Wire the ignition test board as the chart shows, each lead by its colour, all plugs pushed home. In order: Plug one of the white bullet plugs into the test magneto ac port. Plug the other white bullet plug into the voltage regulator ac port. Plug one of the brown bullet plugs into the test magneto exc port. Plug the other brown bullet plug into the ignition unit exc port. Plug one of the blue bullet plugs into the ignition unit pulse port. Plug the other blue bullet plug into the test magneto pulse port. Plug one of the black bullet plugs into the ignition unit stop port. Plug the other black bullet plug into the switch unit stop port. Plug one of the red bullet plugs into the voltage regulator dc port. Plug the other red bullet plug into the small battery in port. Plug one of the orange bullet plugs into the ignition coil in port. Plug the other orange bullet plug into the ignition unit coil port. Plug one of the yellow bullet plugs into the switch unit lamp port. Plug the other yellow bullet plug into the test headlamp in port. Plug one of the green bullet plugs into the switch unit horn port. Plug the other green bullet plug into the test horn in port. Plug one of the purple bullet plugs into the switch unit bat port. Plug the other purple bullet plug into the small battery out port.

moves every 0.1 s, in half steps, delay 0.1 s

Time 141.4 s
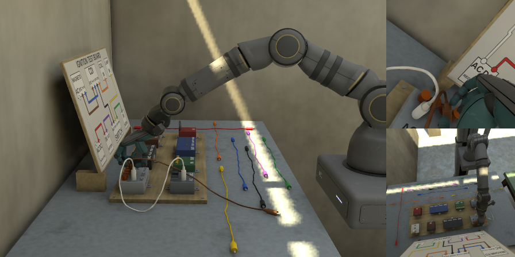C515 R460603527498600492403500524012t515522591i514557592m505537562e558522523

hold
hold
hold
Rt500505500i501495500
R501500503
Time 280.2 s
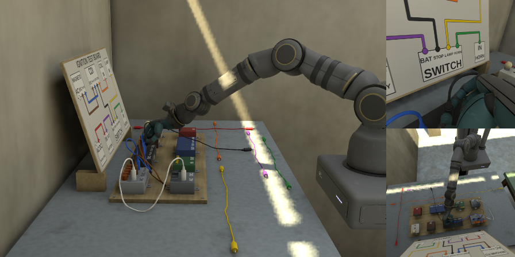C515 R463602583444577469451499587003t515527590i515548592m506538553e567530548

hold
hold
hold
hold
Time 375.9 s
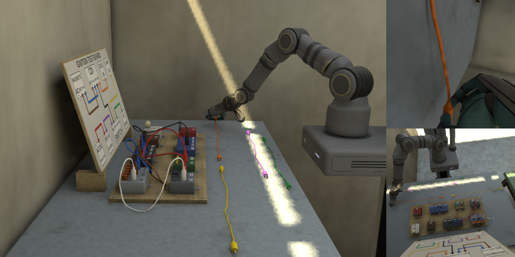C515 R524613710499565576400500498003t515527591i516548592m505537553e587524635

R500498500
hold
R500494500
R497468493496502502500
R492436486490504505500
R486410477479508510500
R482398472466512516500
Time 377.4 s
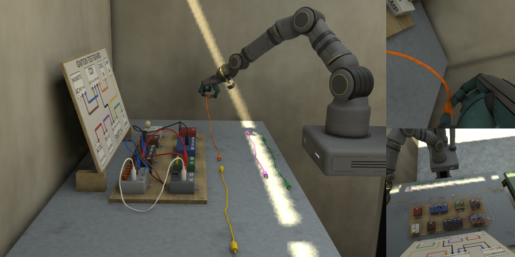C515 R515585694496591542404485523003t515527591i516548592m505537553e596508627

R449484413460536518500
R449490413460536518500
R449494413462538519500
R447498412464538520500
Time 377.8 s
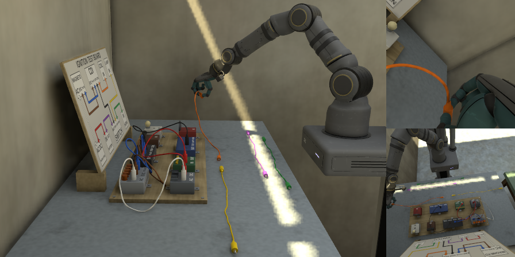C515 R507582680493597522411483543003t515527591i516548592m505537553e590505618

R447498412467540519500
R448498410468540520500
R450498411469542523500
R450500411471542524500
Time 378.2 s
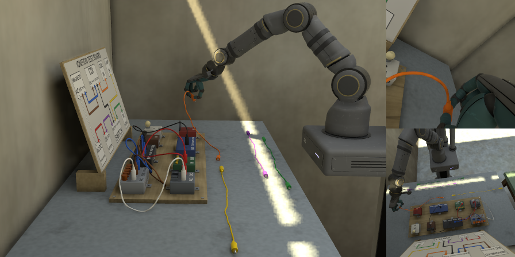C515 R499582666486599506424485563003t515527591i516548592m505537553e584504608

R450500411472542525500
R451502410474542526500
R449504408475542529500
R449506408475540532500
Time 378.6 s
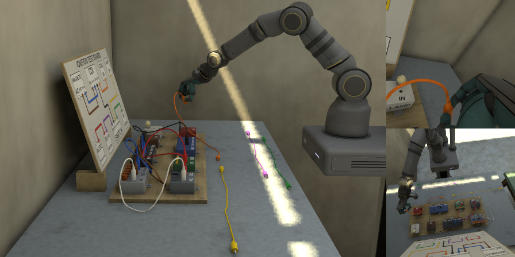C515 R491582652474596496442488580003t515527591i516548592m505537553e579505596

R451512410477540533500
R453518411476538534500
R455528414477536535500
R459542419477534535500
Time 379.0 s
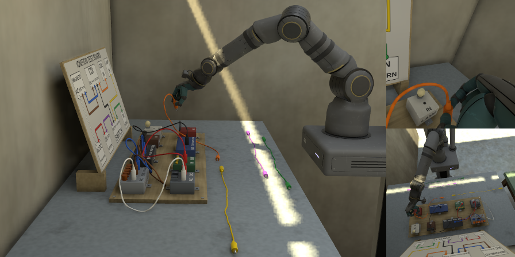C515 R484583640459591491459490591003t515527591i516548592m505537553e574509581

R462564433479530534500
R464576449482526529500
R471574467487518520500
R479558482
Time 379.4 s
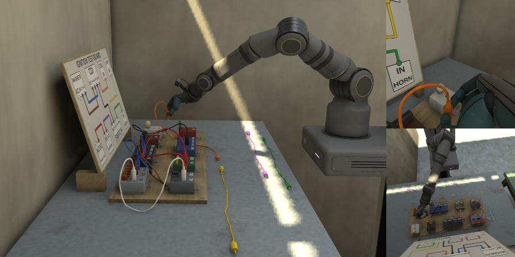C515 R476591627440579490479497598003t515527591i516548592m505537553e570519570

R486534491
hold
hold
hold
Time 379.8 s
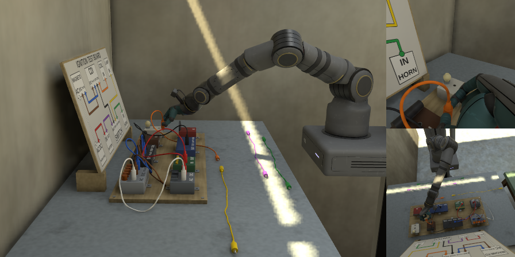C515 R473598625436576490483499599003t515527591i516548592m505537553e567526567

hold
hold
hold
hold
R501498503
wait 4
R475502503
R450504501
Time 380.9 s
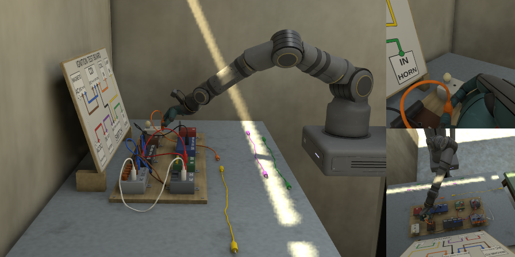C515 R473598625436576490483499599003t515527591i516548592m505537553e567526567

R437516495499500502500
R440524486
R459522474
R478514464501500503500
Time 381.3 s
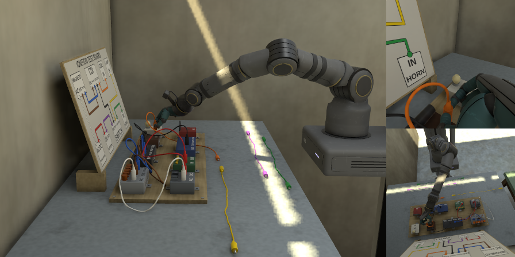C515 R466600624436576490483499599003t515527591i516548592m505537553e564533568

R490506463
R497502467
R500500478
hold
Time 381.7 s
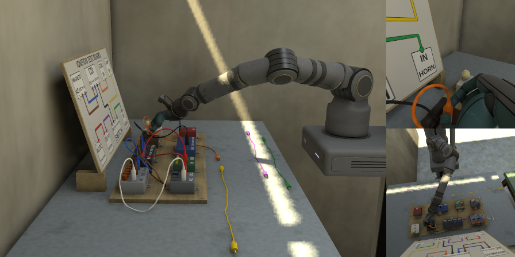C515 R463602620435575490483499599003t515527591i516548592m505537553e563538564

R501498503
R500498514
R500498522
R500500522
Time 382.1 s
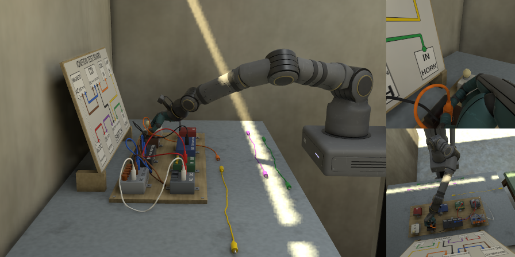C515 R463602618435575490484499599003t515527591i516548592m505537553e564538564

R501502517
R501504510
R501506506
hold
